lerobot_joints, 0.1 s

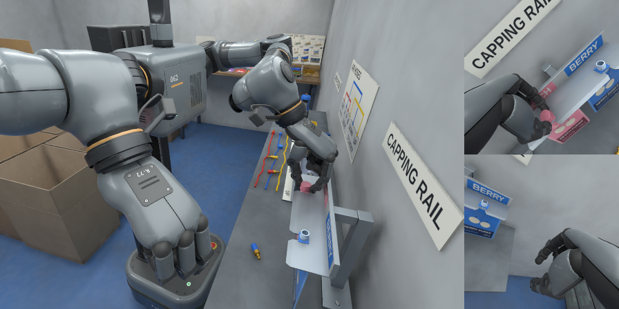R joints 124 137 -114 110 -95 67 -164, 434 -494 1091, -1 -1 -100, 95 -31 -1, 13, tips 17 26 123, 25 67 125, 6 44 75, -13 40 67. L joints 103 13 -82 84 64 -82 94, 556 -210 1056, 1 0 -100, -100 1 -1, 5, tips 16 -30 123, 25 -60 125, 6 -44 64, -13 -42 56. Torso joints 640. Base. Camera 564 -643 1358, -33 79 -51, 91 41 3
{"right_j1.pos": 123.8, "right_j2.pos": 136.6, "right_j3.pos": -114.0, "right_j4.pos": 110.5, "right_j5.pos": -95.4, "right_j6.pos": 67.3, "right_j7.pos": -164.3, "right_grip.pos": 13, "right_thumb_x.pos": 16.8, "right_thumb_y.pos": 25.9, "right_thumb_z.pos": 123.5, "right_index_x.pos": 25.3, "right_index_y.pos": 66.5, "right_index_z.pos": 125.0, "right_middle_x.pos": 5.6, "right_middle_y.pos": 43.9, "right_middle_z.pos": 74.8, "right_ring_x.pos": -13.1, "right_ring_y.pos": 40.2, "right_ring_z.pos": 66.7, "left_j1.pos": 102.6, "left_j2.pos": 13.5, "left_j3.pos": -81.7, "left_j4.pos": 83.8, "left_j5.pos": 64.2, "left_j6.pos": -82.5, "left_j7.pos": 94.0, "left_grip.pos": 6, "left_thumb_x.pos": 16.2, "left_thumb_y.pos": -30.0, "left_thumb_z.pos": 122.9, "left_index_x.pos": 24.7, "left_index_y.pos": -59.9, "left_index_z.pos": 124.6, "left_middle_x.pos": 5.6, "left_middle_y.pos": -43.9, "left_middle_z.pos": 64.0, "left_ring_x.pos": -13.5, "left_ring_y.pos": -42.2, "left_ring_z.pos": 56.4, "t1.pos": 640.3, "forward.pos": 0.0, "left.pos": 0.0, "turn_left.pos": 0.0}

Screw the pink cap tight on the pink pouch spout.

{"right_j1.pos": 123.8, "right_j2.pos": 136.5, "right_j3.pos": -114.1, "right_j4.pos": 110.4, "right_j5.pos": -95.4, "right_j6.pos": 67.2, "right_j7.pos": -164.2, "right_grip.pos": 14, "right_thumb_x.pos": 17.1, "right_thumb_y.pos": 25.7, "right_thumb_z.pos": 123.4, "right_index_x.pos": 25.6, "right_index_y.pos": 67.2, "right_index_z.pos": 125.1, "right_middle_x.pos": 5.6, "right_middle_y.pos": 44.1, "right_middle_z.pos": 74.3, "right_ring_x.pos": -13.2, "right_ring_y.pos": 40.3, "right_ring_z.pos": 66.2, "left_j1.pos": 102.8, "left_j2.pos": 12.2, "left_j3.pos": -81.3, "left_j4.pos": 81.9, "left_j5.pos": 65.1, "left_j6.pos": -84.5, "left_j7.pos": 95.8, "left_grip.pos": 0, "left_thumb_x.pos": 17.5, "left_thumb_y.pos": -45.8, "left_thumb_z.pos": 118.1, "left_index_x.pos": 23.6, "left_index_y.pos": -44.7, "left_index_z.pos": 118.6, "left_middle_x.pos": 5.6, "left_middle_y.pos": -43.9, "left_middle_z.pos": 63.6, "left_ring_x.pos": -13.4, "left_ring_y.pos": -42.3, "left_ring_z.pos": 56.2, "t1.pos": 640.3, "forward.pos": 0.1, "left.pos": 0.0, "turn_left.pos": 0.0}
